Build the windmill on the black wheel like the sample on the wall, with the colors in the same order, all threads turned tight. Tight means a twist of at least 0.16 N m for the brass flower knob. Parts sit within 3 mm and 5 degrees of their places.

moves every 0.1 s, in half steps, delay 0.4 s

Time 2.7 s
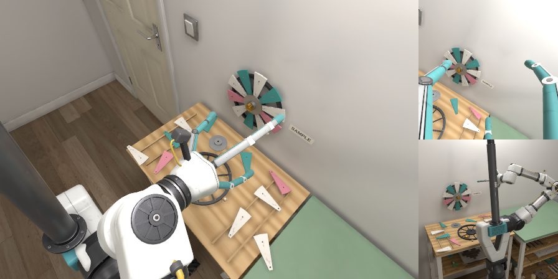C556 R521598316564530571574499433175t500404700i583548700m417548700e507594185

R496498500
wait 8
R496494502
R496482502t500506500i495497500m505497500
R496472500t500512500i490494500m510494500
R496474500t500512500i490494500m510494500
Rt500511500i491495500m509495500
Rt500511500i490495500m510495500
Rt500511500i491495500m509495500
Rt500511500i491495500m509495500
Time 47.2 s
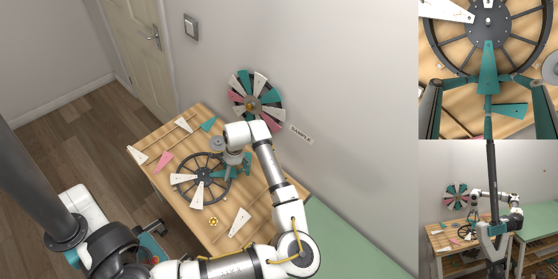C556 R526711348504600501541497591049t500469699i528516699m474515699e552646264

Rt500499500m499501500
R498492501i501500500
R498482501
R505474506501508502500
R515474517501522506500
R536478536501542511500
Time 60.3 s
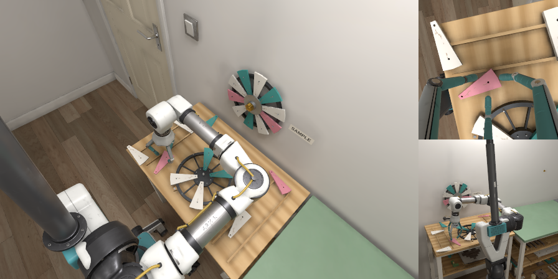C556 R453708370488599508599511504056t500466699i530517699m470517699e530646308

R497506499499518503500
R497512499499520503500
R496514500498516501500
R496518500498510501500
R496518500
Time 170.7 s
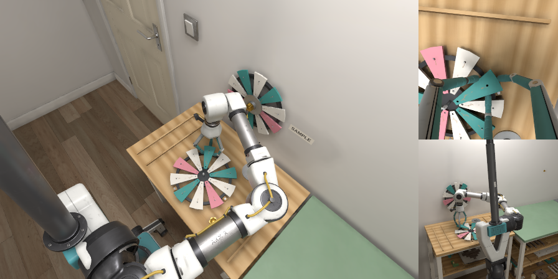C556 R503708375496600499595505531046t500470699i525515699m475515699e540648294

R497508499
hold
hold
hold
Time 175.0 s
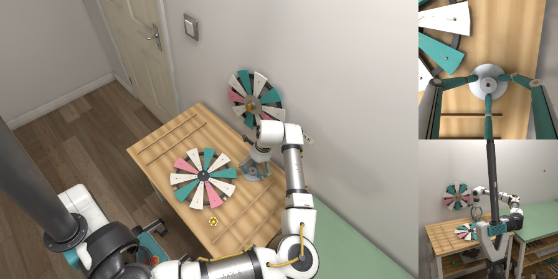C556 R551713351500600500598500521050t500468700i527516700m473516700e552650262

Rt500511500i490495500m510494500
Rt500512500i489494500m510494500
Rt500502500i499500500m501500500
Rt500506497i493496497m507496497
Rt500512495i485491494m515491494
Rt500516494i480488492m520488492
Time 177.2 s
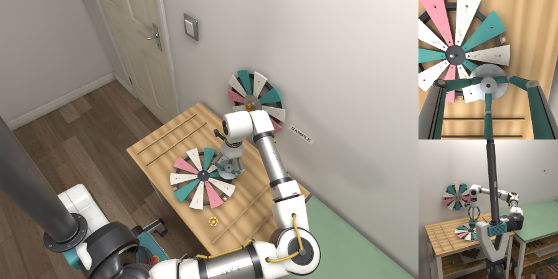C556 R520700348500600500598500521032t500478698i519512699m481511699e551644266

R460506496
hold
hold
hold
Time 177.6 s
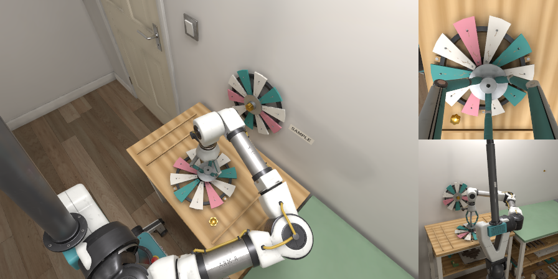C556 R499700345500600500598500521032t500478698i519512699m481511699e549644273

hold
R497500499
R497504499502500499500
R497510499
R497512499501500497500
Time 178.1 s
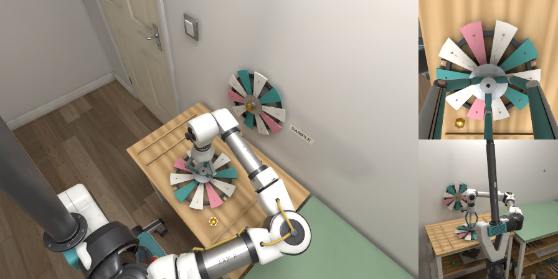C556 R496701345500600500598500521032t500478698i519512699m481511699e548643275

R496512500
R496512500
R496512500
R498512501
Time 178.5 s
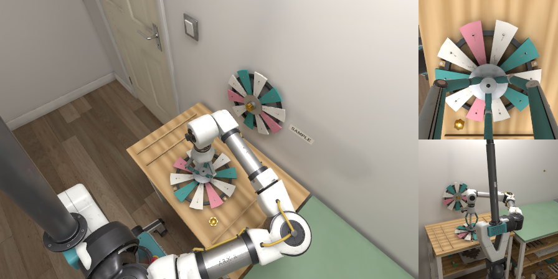C556 R496703345500600501598500521032t500478698i519512699m481511699e549644275

R498510501
R498510501
R497510499
R497512499
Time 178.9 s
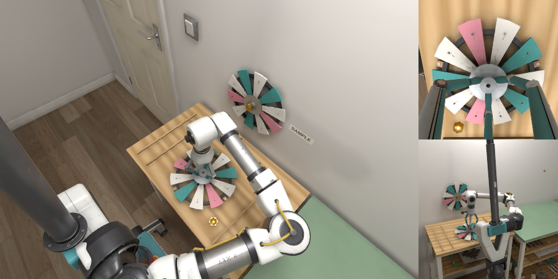C556 R496705345501600500598499521032t500478698i519512699m481511699e549645275

R497512499
R497512499
hold
hold
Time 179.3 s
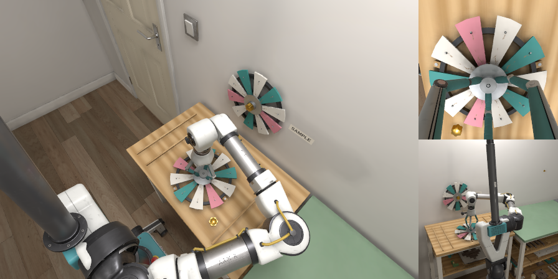C556 R496708345501600500598499521032t500478698i519512699m481511699e549646275

R498498501
hold
hold
hold
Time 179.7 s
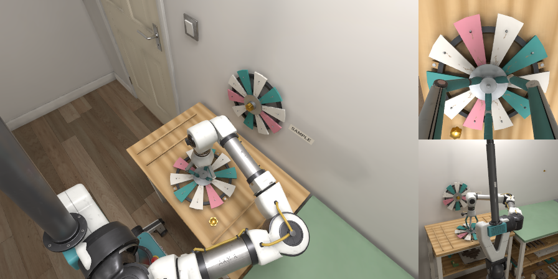C556 R496709345501600501598499521032t500478698i519512699m481511699e549647275

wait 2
Rt500507498i490493497m511493497
Rt500501500i499499500m501499500
R496496500t500499500i501500500m499500500
Rt500499500i501501500m499501500
Rt500498500i501501500m499501500
Ri502501500m499501500
Rm499501500
R498498501
R498494501t500498500m498501500
R498484501i501501500
R499472494500498500500
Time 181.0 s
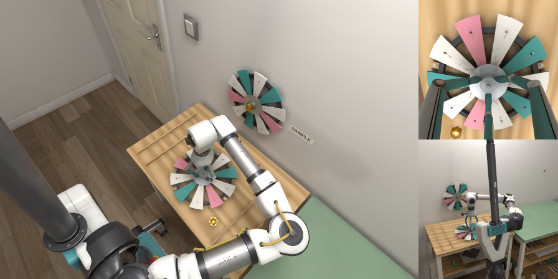C556 R496709345501600500598499521039t500474699i523513699m478513699e549647275

R501462484500496500500t500499500i501501500m499500500
R503458462500490500500
R511460434500486500500
R517466404500482500500i501500500
R521476382500480500500
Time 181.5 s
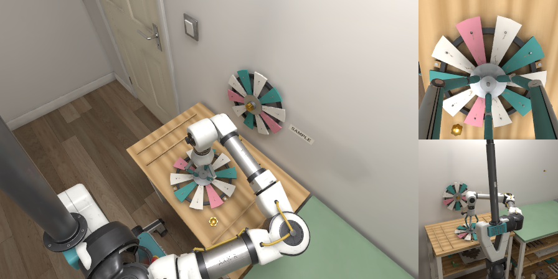C556 R496706345501600500598499522042t500473699i524514699m476514699e549646275

R524488369498478501500
R524502365498476501500
R524514369498478501500e499518346
R520528380498478501500e488518352
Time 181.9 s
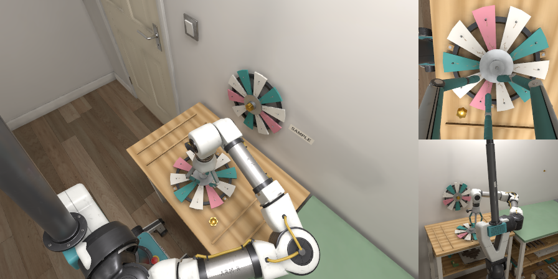C556 R499700333501600501595499530043t500472699i524514699m476514699e551644266

R516538402497482499500
R509546433497484499500
R504538464497490499500
R500524487498494501500
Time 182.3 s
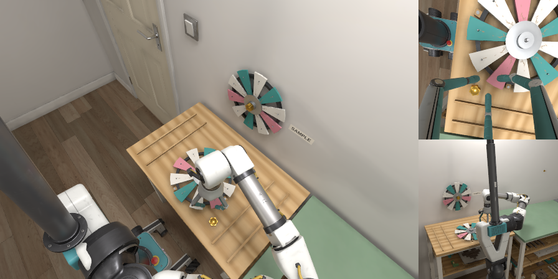C556 R504701310500600502590499543044t500472699i525514699m476514699e553646241

R498508496
hold
hold
hold
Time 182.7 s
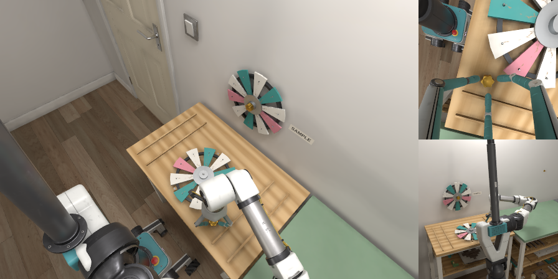C556 R506708298500600501586500551044t500472699i525514699m476514699e551650224

R498510501t500499500
R498522501t500504500i494496499m506496499
R498528501t500501500i499499500m501499500
R498524501t500503500i496497499m505498499
R496514500t500499501i501501501m498501501
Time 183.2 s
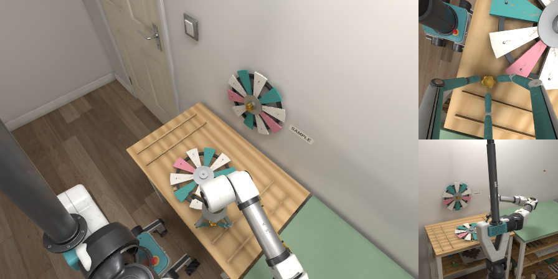C556 R506709298500600500586500551044t500472699i525514699m476514699e551650223

R497506499
hold
hold
hold
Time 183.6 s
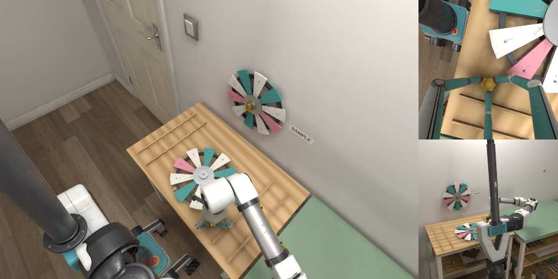C556 R506714298500600500586500551036t500474699i521512699m480512699e551652223

Rt500503500i497498500m503499500
Rt500509500i493496500m508496500
Rt500503499i497498499m503498499
Rt500507498i492495497m508495497
Rt500511496i485492495m514492495
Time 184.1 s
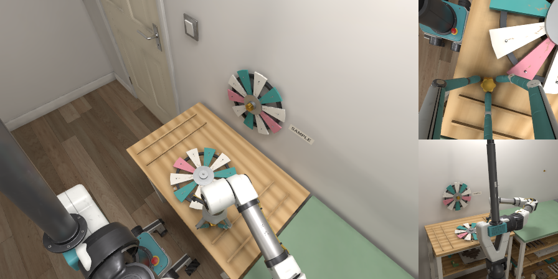C556 R506714298500600500586500551040t500473700i522513700m477513700e551653222

Rt500514496i483490494m517490494
hold
R496490502m517491494
R496480502499498498500
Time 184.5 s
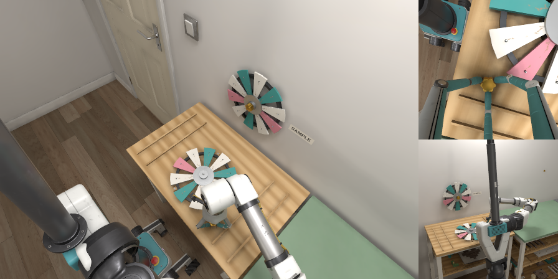C556 R506714298500600500586500551030t500478699i519511699m482510699e551653222

R494466510499490498500
R492454524500480500500
R485448555500466500500
R481446586500456500500e515478602
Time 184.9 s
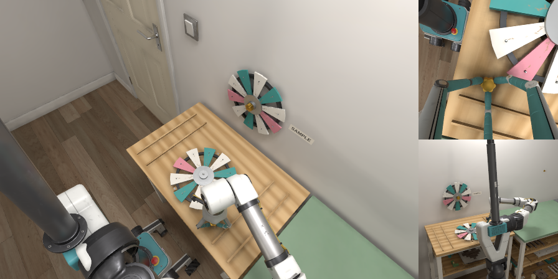C556 R506714298500600500586500551029t500479699i518511699m482510699e551653222

R473454616500446500500e513478637
R470464636499440498500e505482652
R467478644500436500500e494490653
R467486644502438499500
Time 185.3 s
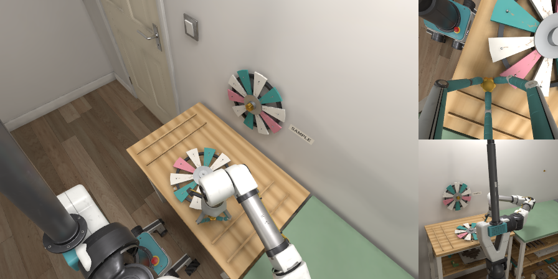C556 R505706303500600500578500562029t500479699i518511699m482510699e552650228

R472494626502444499500
R477500601502454499500
R483506569502468499500i484489494
R489508541502480499500
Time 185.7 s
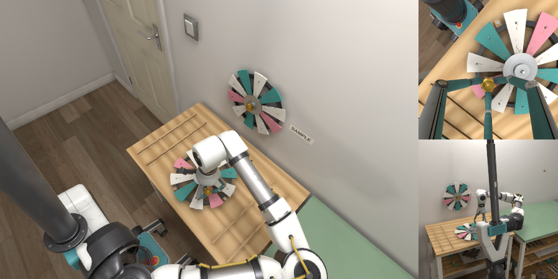C556 R500701327500600499551501586029t500479699i518511699m482510699e553647255

hold
hold
hold
hold
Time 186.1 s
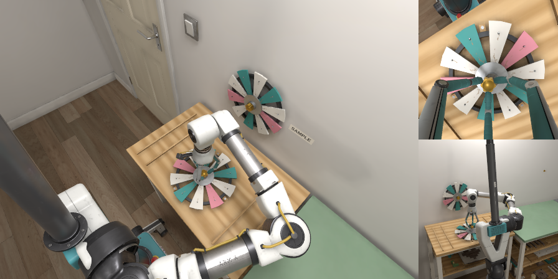C556 R497701344500600499527501596029t500479699i518511699m482510699e549646274

R496502502
R496508502
R496510502
R497510499
R497506499
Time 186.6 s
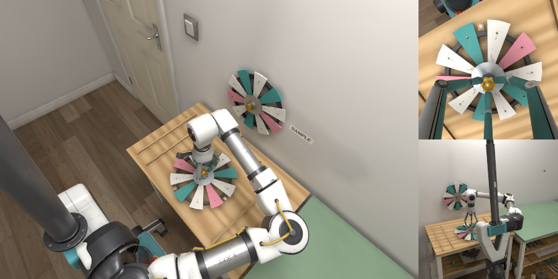C556 R496702345500600500524500597029t500479699i518511699m482510699e548647276

R497506499
hold
hold
R497500499500548500500t500512497i485489495m517492495
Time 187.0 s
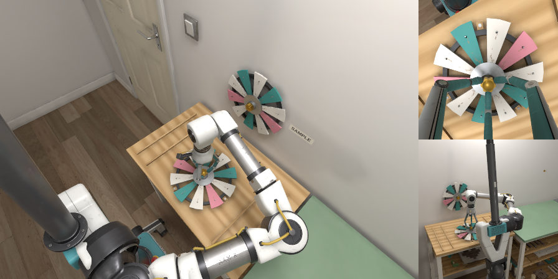C556 R496704345500600500524500597029t500479699i518511699m482510699e548648276

R498500501500594500500t500511497i486490495m516493495
R498500501500630500500m514492495e503494492
R496500502502640499500t500510497i485494495m512490495
R496498500502642499500
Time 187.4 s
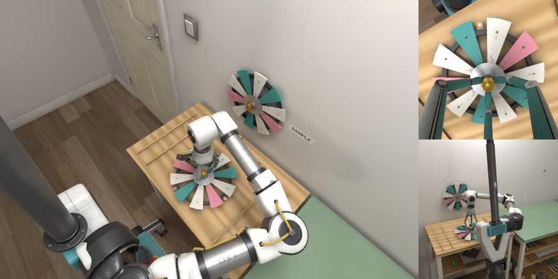C556 R496705345500600500525500597028t500479699i518510699m482510699e548648276

R496500502502642499500i484495496m511490496
R498500501501642502500
R498500501501642502500
R498500501500642500500e503492492
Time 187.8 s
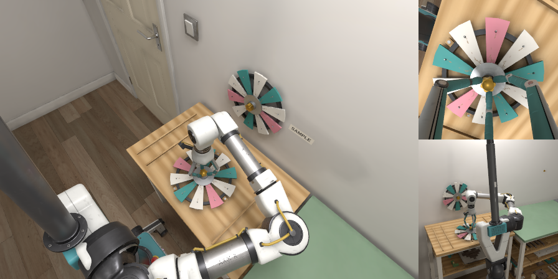C556 R496705345500600500584500554029t500479699i519509699m483512699e549647276

R498500501500642500500
R498500501500644500500
R497500499500644500500
R497500499500642500500
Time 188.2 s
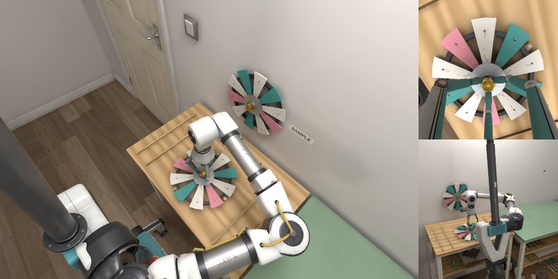C556 R496705345500600501596500472029t500479699i518510699m482511699e549647275

R497500499500642500500
R497500499500642500500t500509498i486494496e501490493
R497500499500642500500
R497500499500642500500
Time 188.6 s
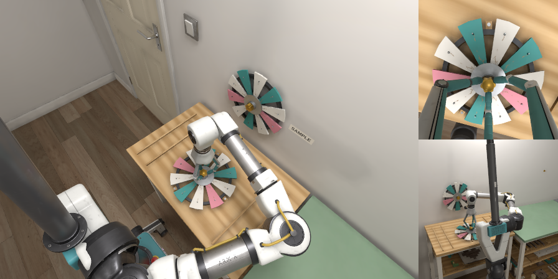C556 R496705345500600500542500409029t500479699i518510699m482511699e549645275

R498500501500642500500
R498500501500642500500
R498500501500638500500e502490495
R497500499500612500500
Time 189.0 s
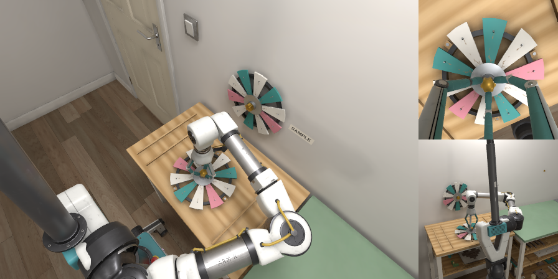C556 R496705345500600500459500409029t500479699i518510699m482511699e549643275

R497500499500580500500i485495495m512490495
R497498499500558500500
R498500501500548500500
R498500501500548500500
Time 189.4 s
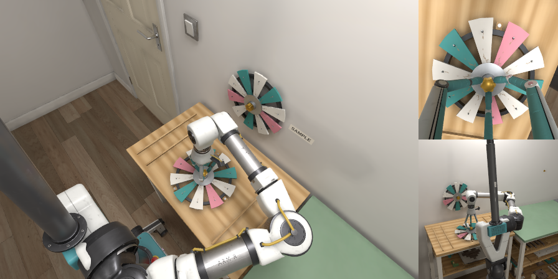C556 R496705345500600500405500469029t500479699i518510699m482511699e549642274

R498500501500546500500
R497498499500546500500
R497500499500546500500
R498500501500548500500
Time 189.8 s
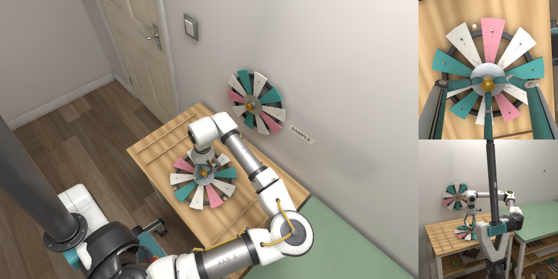C556 R496705345500600500400500506029t500479699i518510699m482510699e549641274

R498500501500548500500
R498500501500548500500
R498500501500544500500
R498500501500530500500
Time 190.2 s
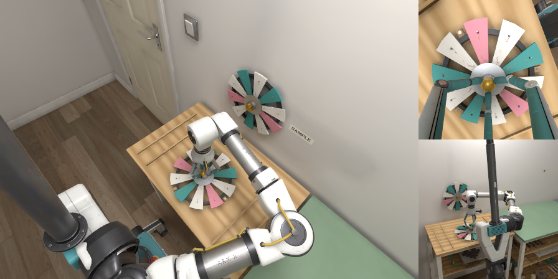C556 R496705345500600501406500534029t500479699i518510699m482510699e549640274

hold
hold
hold
R498500501500496500500t500507498i489496497m509493497
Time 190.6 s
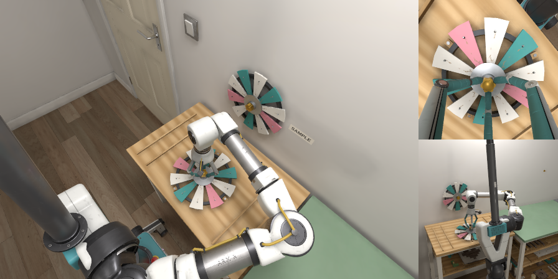C556 R496705345500600500419500558029t500479699i518510699m482510699e549640274

R498500501499484498500t500502499i496499499m503498499
R498500501499444498500t500499500i501500500m499500500e501502497
R498500501500400500500t500499500i501500500m499500500
R497500499500368500500t500498500i501500500m499501500
R497498499500358500500t500497500i502501500m498502500
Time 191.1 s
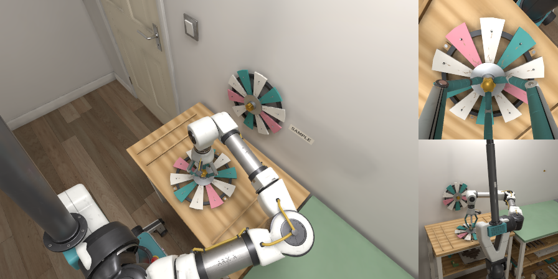C556 R496705345500600500421500561029t500479699i518510699m482510699e549640274

R497496499499354498500i502501500m498502500
R496496500500354500500i502501500e502510499
R496498500500354500500t500499500m498501500
R498498501500356500500i501500500
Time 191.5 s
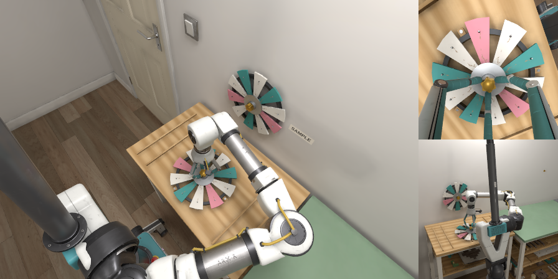C556 R496705345500600500402500518033t500477699i520512699m480511699e549641274

R498498501502356499500t500499500i501500500
R498498501502356499500
R497498499500354500500e502506495
R497498499499354498500
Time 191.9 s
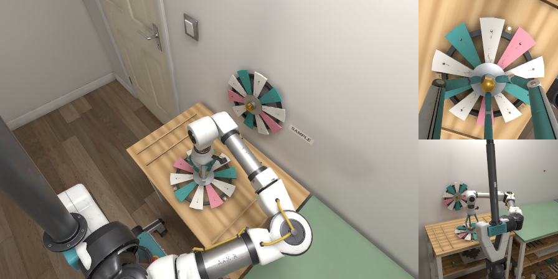C556 R496705345500600500423500436038t500475699i522513699m478513699e549642275

R496498500499354498500
R496498500500356500500
R497498499500356500500
R498498501500356500500
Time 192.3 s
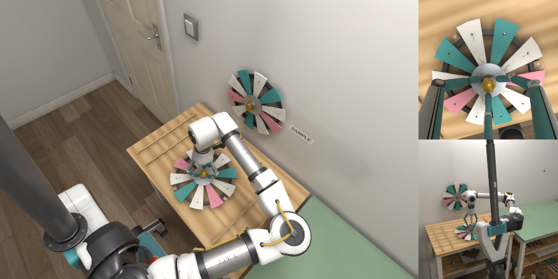C556 R496705345500600500500500400040t500474699i523513699m477513699e549645275

R497498499500354500500
R498498501500354500500e501506497
R498498501500354500500
R498498501500356500500
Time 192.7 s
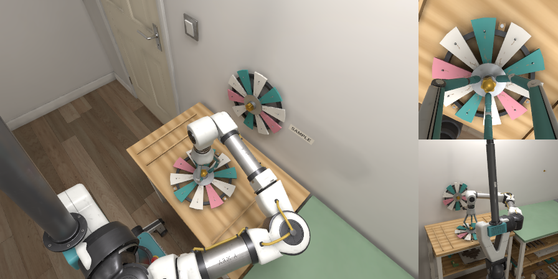C556 R496705345500600500576500435040t500474699i523513699m477513699e549646275

R497498499500356500500
R497498499500356500500
R497498499500354500500
R497498499499362498500e501504497
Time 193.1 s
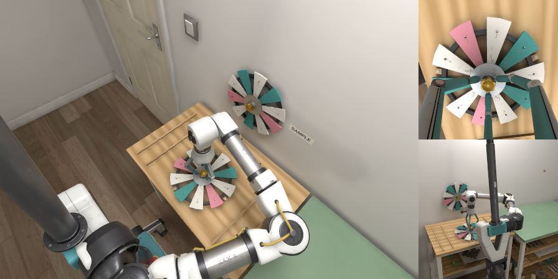C556 R496705345500600500598500517040t500474699i523513699m477513699e549647275

R496498500499402498500
hold
R496498500500484500500
hold
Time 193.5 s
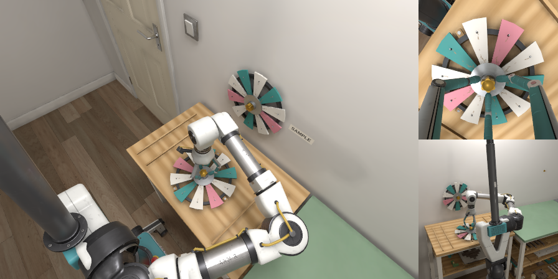C556 R496705345500600500550500586040t500474699i523513699m477513699e549649275

hold
R498498501500506500500t500501500i498499500m501499500
R498498501500516500500t500507500i493496500m506496500
R500498500500556500500t500510500i491495500m509495500
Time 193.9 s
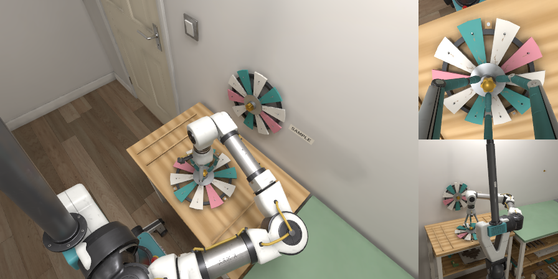C556 R496705345500600500509500600040t500474699i523513699m477513699e548648276

R497498499500600500500t500502500i497498499m504498499
R497498499500632500500t500504498i492496497m506496497
R497498499500642500500t500507497i488495495m508494496e502494495
R497498499500644500500i489496496
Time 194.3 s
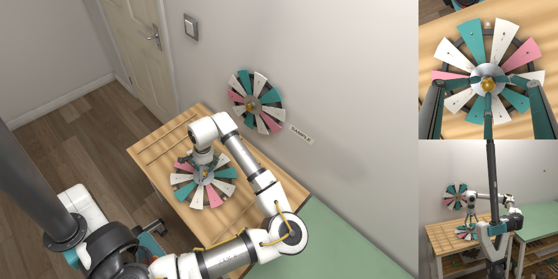C556 R496705345500600500512500599035t500476699i520512699m479512699e548649276

R497498499500644500500t500504499i491498498m505495499
R498498501500646500500
R498498501500646500500
R497498499500646500500m506495498e501490493
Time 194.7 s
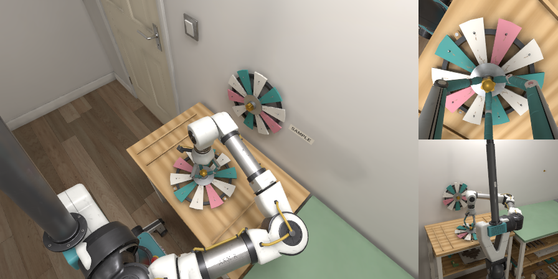C556 R496705345500600500571500570029t500479698i518509699m483511698e549648276

R497498499500646500500
R497498499500646500500
R497498499500646500500
R498498501500646500500
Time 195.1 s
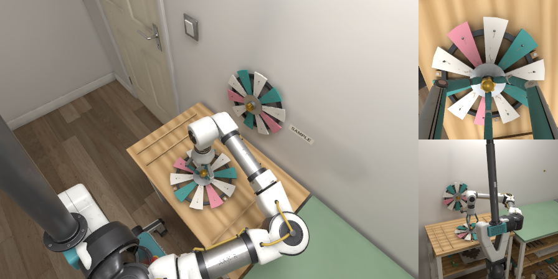C556 R496705345500600500600500490029t500479699i518510699m482511699e549647275

R498498501499644498500
R498498501499644498500e502488495
R496498502500646500500
R497498499500646500500
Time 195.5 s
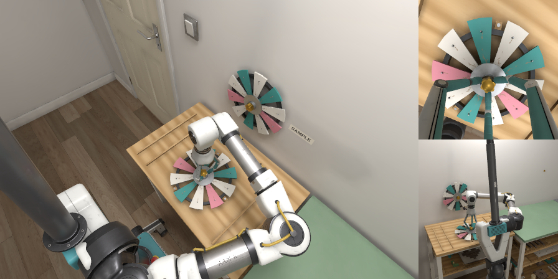C556 R496705345500600500556500417029t500479699i518510699m482510699e549646275

R497498499500646500500t500505499i492496497m508493497
R498498501500646500500t500504499i493497498m506494498
R496498502500640500500
R498498501500614500500e500490496
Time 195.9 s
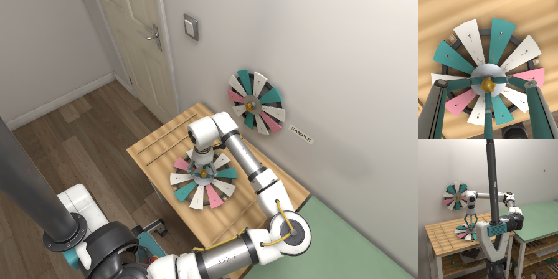C556 R496705345500600500473500404029t500479698i517510699m481511699e549644275

R498498501500582500500i492496497m507494497
R498498501499558498500t500505499i490495497m509493497
R498498501500550500500t500507498i489494496m510492496
R498498501500548500500i488494496
